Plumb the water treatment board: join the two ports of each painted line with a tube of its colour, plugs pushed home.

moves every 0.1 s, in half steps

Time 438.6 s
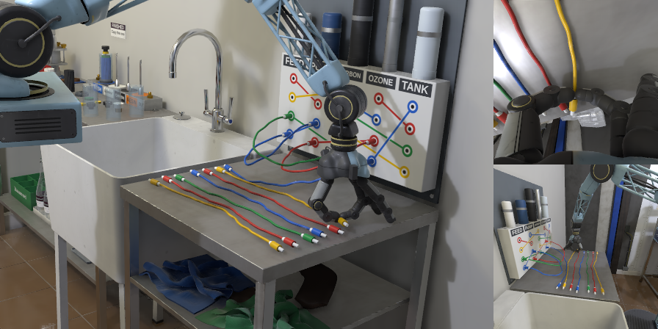C518 R565649597504600498596497528000t500487656i530615666m500509658r470615664e485498625

R500452500t500515491m500475483r500492505e482472505
R500462500t500516490m500474482r500492505
R501482502i500504497m500473481r500492505
Rt500517489r500492504
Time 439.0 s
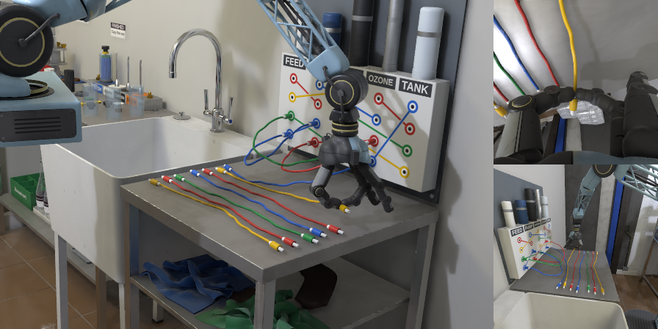C518 R565641597504600498596497528000t500487657i530604673m500509659r470606670e482494626

Rt500518489m500472480r500492504
Rt500519488m500471479
R500484500501490498500
R504458501501476496500t500520487i500505497m500469477r500498501
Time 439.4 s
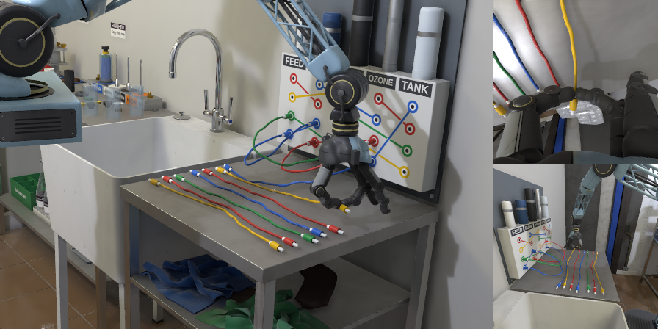C518 R565641597504600498596497529000t500487657i530604673m500509660r470599674e482492625

R501432496502460492500
R495418490505446491500t500521486i500504497m500468475r500498501e475414445
R476428474507440492500e476410426
R452456452506440493500t500521485m500467474r500498501
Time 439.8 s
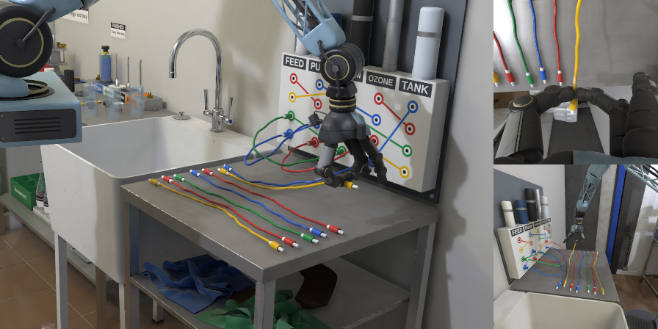C518 R563625595511599504577489563000t500487658i530607670m500509660r470597675e477475614

R440478442506440493500i500496502r500498501
R452490452506438493500i500494503
R465498464507436496500
R481502480509430497500i500494503e515486408
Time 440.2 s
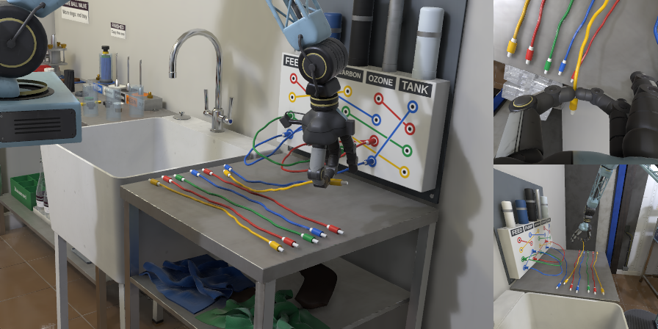C518 R553622585512598514538483591000t500487658i530603673m500509660r470595676e476462590

R497500489509426497500i500494503
R513500500511424497500
R524500511513424500500i500496502
R546502528512426502500e545544468
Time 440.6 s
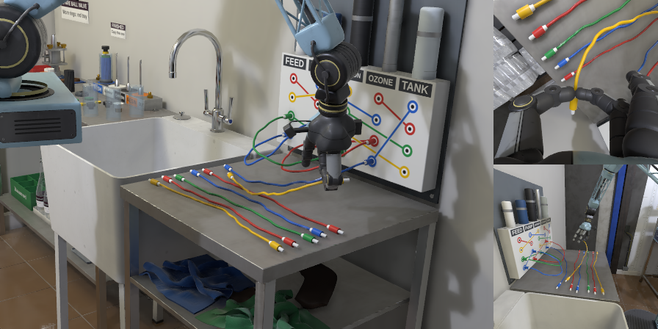C518 R554622585503597526483475595000t500487658i530597675m500509660r470595676e481464575

R567502547512428503500e555562491
R585504565512442503500e560576508
R592506569509458505500
R590508571508474507500
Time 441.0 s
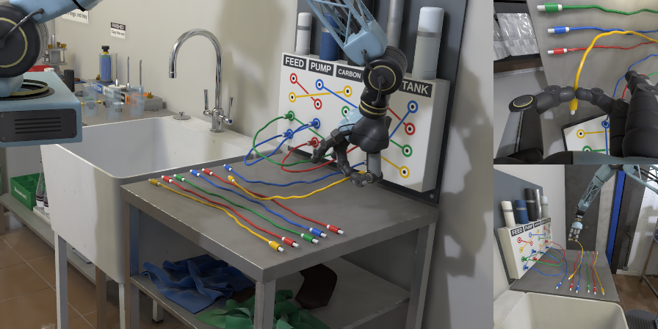C518 R571622597487594531444467576000t500487658i530596676m500509660r470595676e494480576

R585510571510486507500
R581514566510494507500
R571518557508498507500
R564524552508500507500e535602517
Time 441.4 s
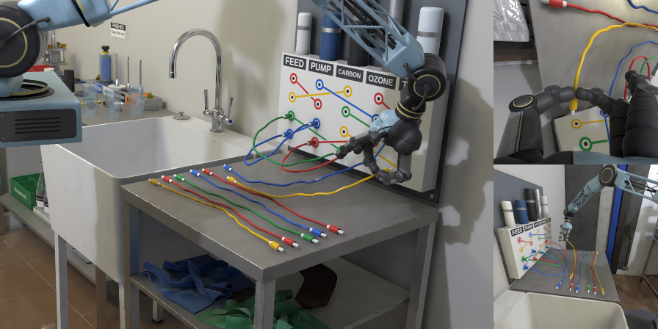C518 R588625611478591535441459569000t500487658i530596676m500509660r470595676e505502578

R560526551507500506500
R547538552505500504500
R531546551
R510530549
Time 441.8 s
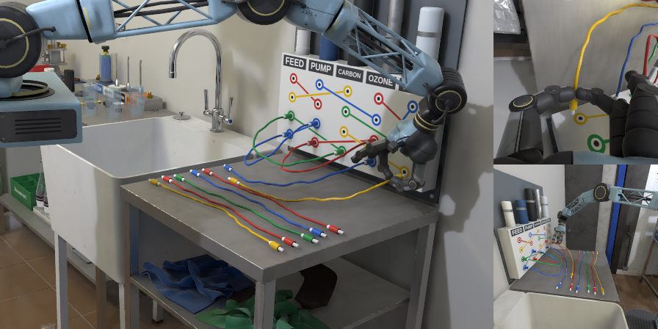C518 R598633622474589538442454567000t500487658i530596676m500509660r470595676e511525582

R497506545
R493494529
hold
hold
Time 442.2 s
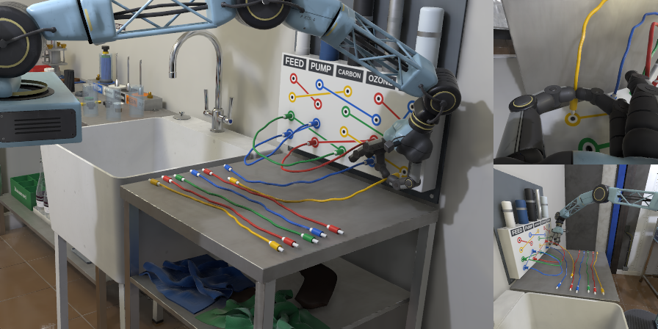C518 R598633629475589538442455567000t500487658i530596676m500509660r470595676e510526585

hold
hold
R507496506
R512494510
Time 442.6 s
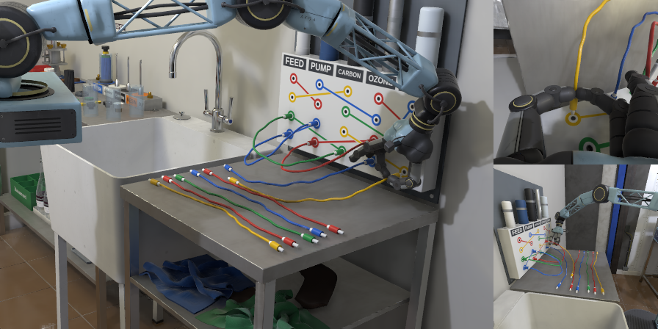C518 R598633629475589538442455567000t500487658i530596676m500509660r470595676e511526585

R511498512
R508502509
R506506508
R504504507
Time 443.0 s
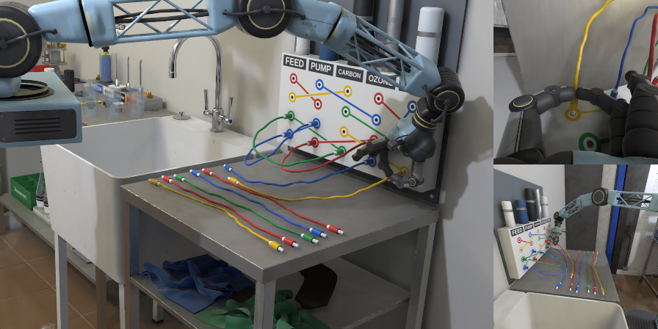C518 R600633631475589538442455567000t500487658i530596676m500509660r470595676e511531586

R507494504493500494500
R510484501488500490500
R508484502492500493500
hold
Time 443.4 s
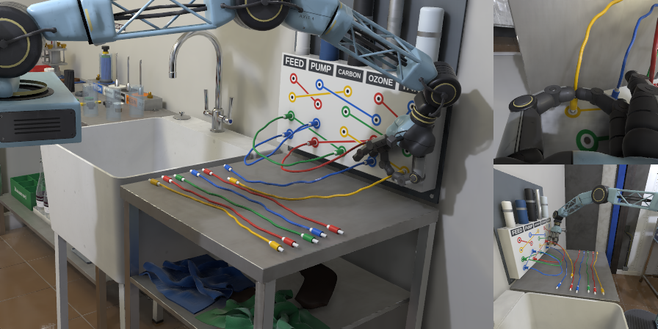C518 R601632631479592534440461570000t500487659i530596676m500508661r470595676e510527589

Rt500522484i500498500m500467473
hold
hold
R504494501499500498500
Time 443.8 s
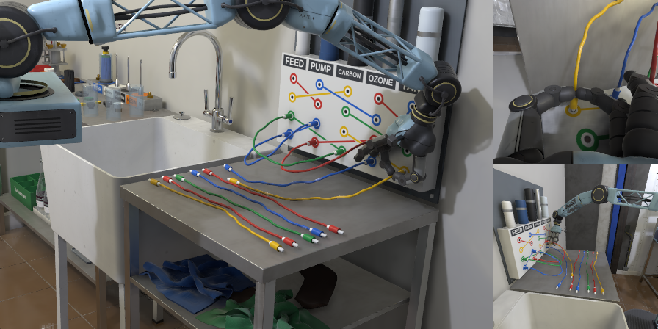C518 R602632631479592534440461570000t500487659i530594676m500509661r470595676e510527589

R503492503499502496500
R503490505502500494500
R507492506505498491500
R510492507508496488500
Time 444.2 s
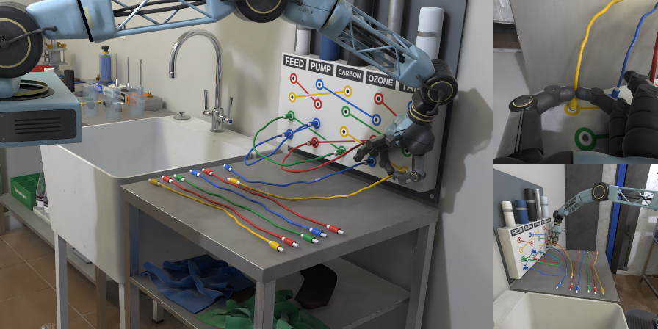C518 R602631631483592534438462569000t500487659i530594676m500509661r470595676e509522589

R514490510513494485500
R517490513512494487500
R520488516
R520488518
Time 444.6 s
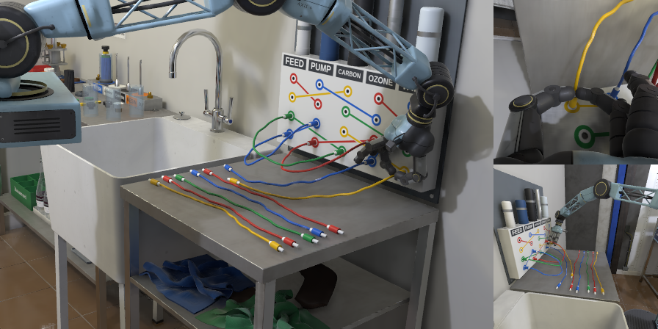C518 R603631632487591540434463565000t500486660i530594676m500509661r470595676e509519586

R514494515
R514496515
R514500515
R511500514501500498500
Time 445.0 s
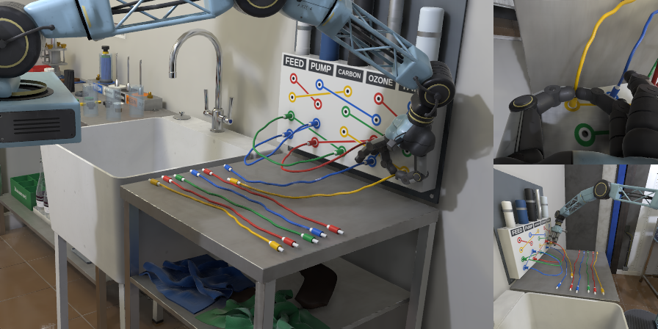C518 R603631632487591540434463565000t500486659i530594676m500509661r470595676e509520586

R506500508498500501500
R501500504495502503500
R499502502494504507500
R499502502494504507500
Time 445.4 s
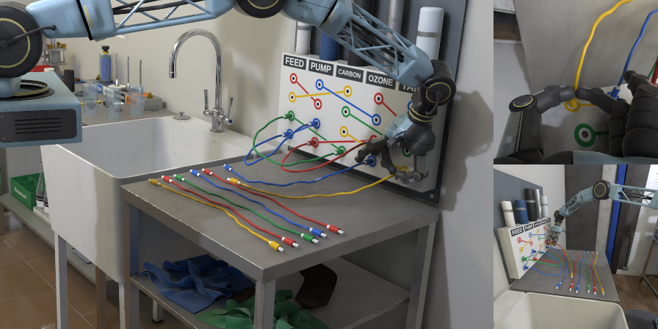C518 R603631632485592537436463567000t500486659i530594676m500509661r470595676e509521587

hold
hold
R503498505506498493500
R506492508512496489500
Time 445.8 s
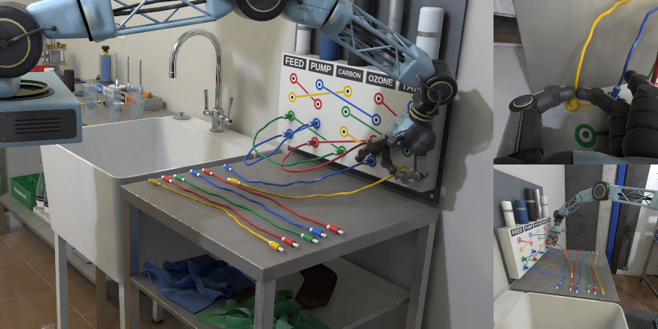C518 R603631632485592537436463567000t500486659i530594676m500509661r470595676e509521587

R511490514
R516490517504498495500
R515490519t500524482m500466471
R515488519
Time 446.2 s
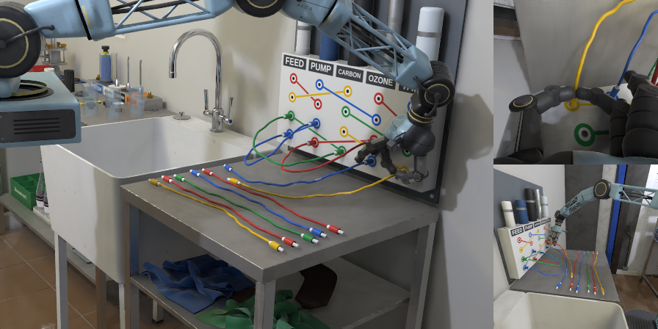C518 R603631632487591539434463565000t500486660i530594676m500509661r470595676e509520586

R515494519
R515500519
R516500517
R518500516
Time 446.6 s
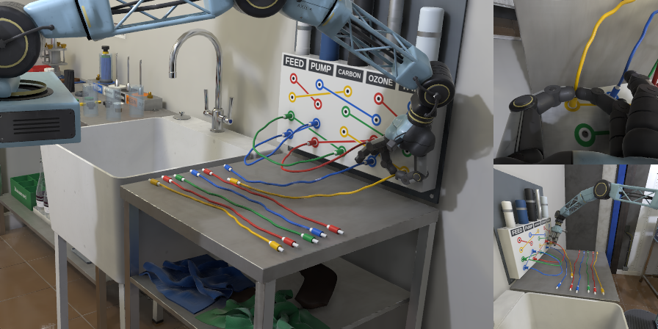C518 R603631632488591540434463565000t500487659i530594676m500509661r470595676e509520586

R518494516
R516492515
R509492511500500500500
R504496507498502501500
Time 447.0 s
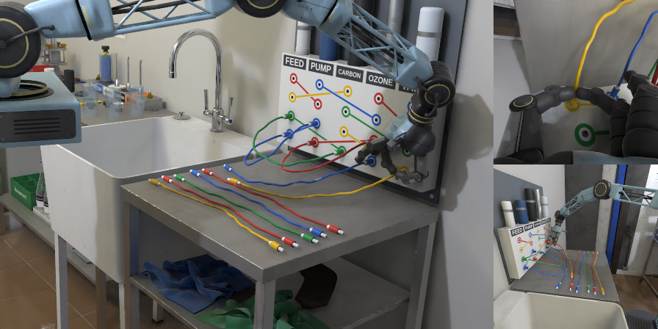C518 R603631632487591539434462565000t500486660i530594676m500509661r470595676e509520586

R501498504494504505500
R499500502492504506500
R499500502
hold
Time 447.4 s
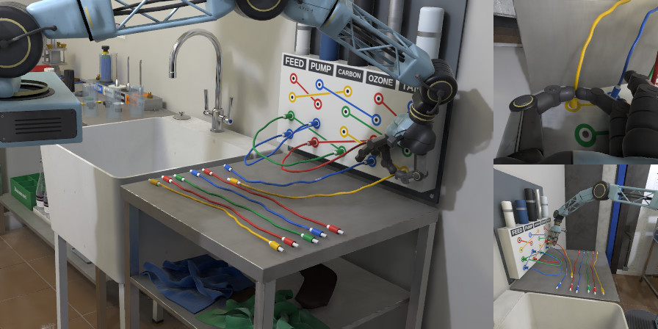C518 R603631632485592535437463568000t500487660i530594676m500509661r470595676e509522588

R500500500500502500500e500500508
hold
R500500500500500500500
hold
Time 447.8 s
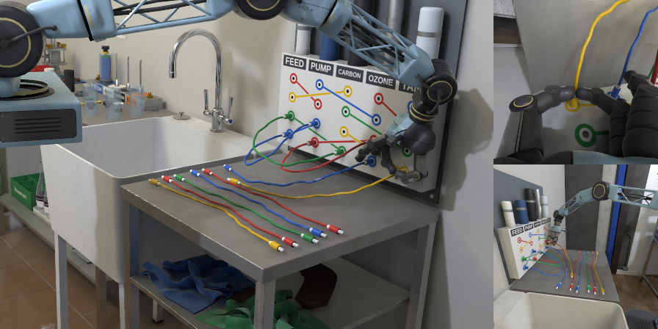C518 R603631632485592536437463568000t500487660i530594676m500509661r470595676e509522589

Rt500523483i500501500m500466472
Rt500517487i500508496m500474480r500507497
Rt500504495i500517491m500493492r500520489
Rt500494498i500522487m500507498r500519489
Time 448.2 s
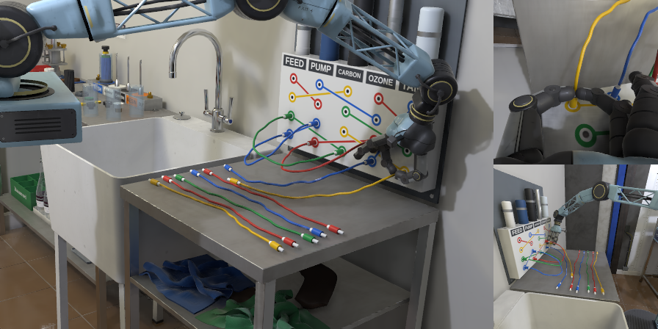C518 R603631632484592536437463568000t500486659i530605671m500510661r470606671e509522589

Rt500493499i500518489m500509499r500518488
Rt500492500i500513490m500510500r500514490
Rt500496500i500509492m500506501r500515489
Ri500507494m500502500r500515488
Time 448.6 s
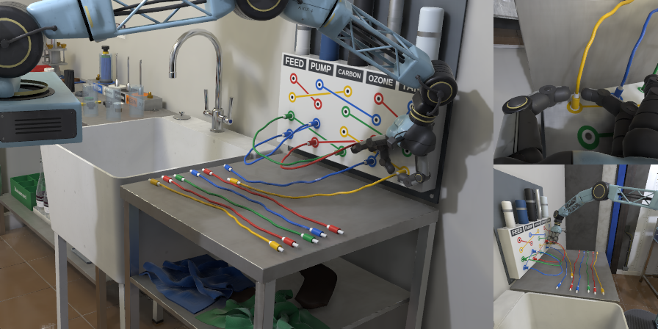C518 R603632631485593535437464569017t500479658i530621659m500519660r470611668e509522589

R497494503i500506495m500499500r500517486
R493492502i500505496r500518484
R490492499r500519483
R483488493r500520481
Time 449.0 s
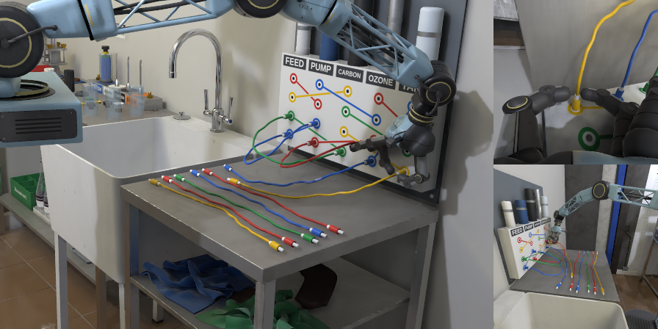C518 R603632630485593534438464570016t500479657i530626656m500518660r470614666e509521589

R475478484r500521480
R472456467r500521480
R463438447504496499500i500501499r500523477
R452436431499494498500r500525476
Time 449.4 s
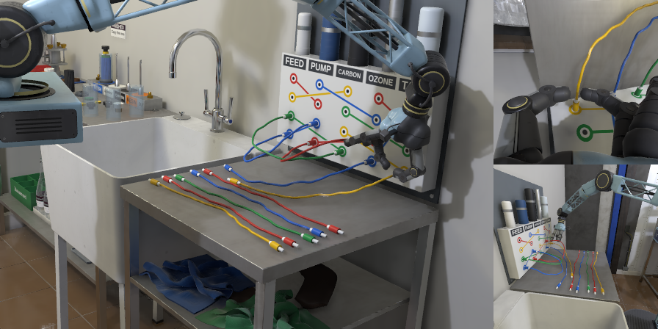C518 R596624621487594532438467571016t500479657i530626655m500518660r470625657e505507586

R435454422493494496500i500501500
R427476416487494494500i500499501r500501499e453400488
R416486410483494493500i500498502r500491509e446402499
R401490425483488493500r500490510e446410500
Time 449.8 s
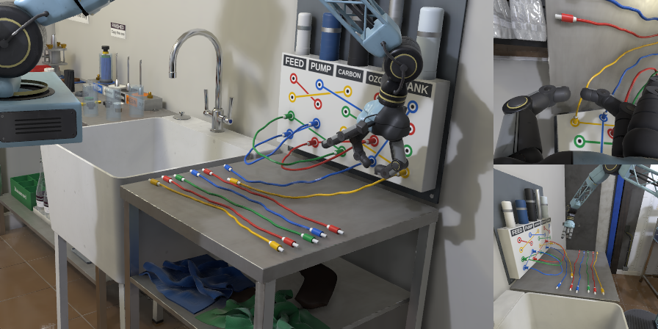C518 R580619603492597522433478571016t500479657i530624657m500518660r470628654e495485583

R389498452488478497500e448422499
R385508495492462498500r500502499
R387516537492448498500
R388518567492440498500r500504496
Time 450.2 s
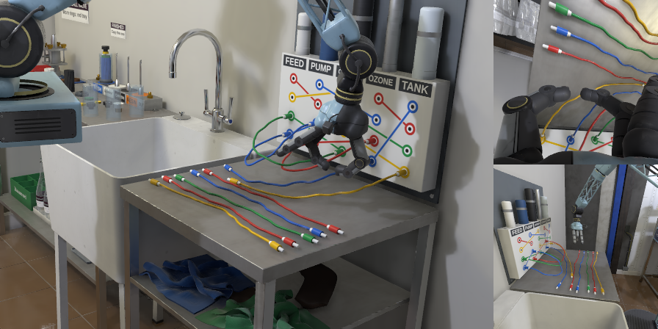C518 R555622605490599514414484548016t500479657i530624658m500518660r470625657e485470584

R393520579494436500500r500501499
R397520580496436499500e481482509
R398518582497436497500e490486485
R400518583497436497500e495492488
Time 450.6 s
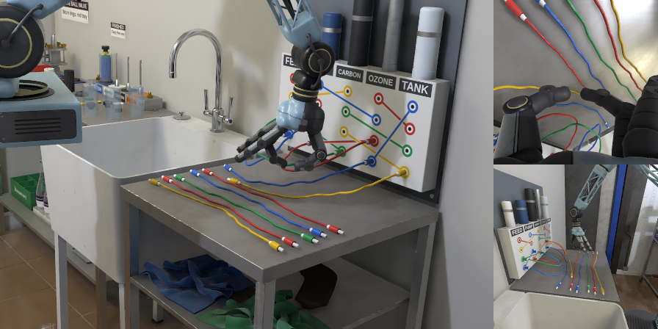C518 R532626622488599505401488502016t500479657i530624658m500518660r470625656e480465587

R402518585499436498500e496498505
R403520588499438498500e498502514
R403518586499438496500e495504532
R411520588501438496500e497510539
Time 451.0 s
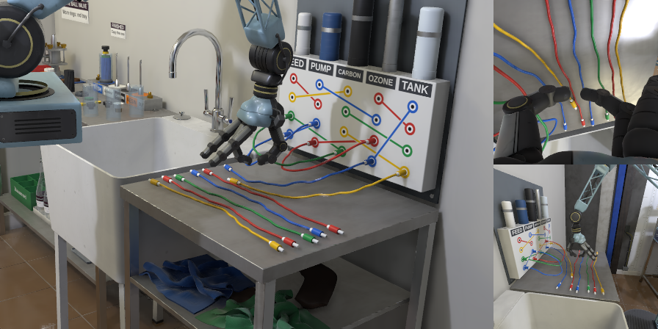C518 R512630641491600498411491455016t500479657i530624658m500518660r470625656e479465591

R420520595501438496500e498516548
R453516588501450496500e503524547
R496508578501470498500e518532524
R514504550502486501500e526532504
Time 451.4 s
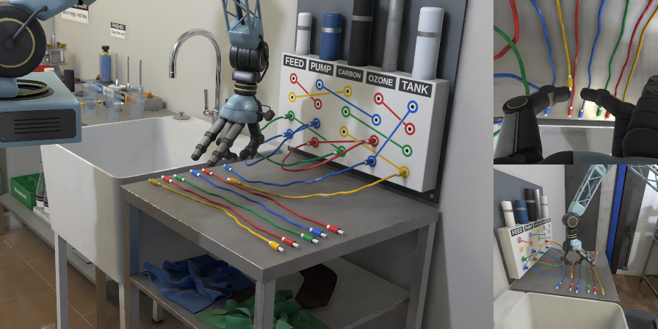C518 R504633660494600496430493429016t500479657i530624658m500518660r470625656e480470600

R513502519e516516496
Re505504497
hold
hold
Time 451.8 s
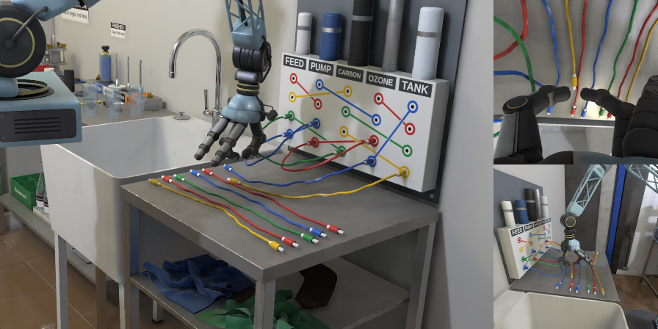C518 R505634661494600496430493429016t500479657i530624658m500518660r470625656e482472600

R501514498500498500500
R501534498499492502500
R501550498498488506500e537548496
R501558496498486506500e547560489
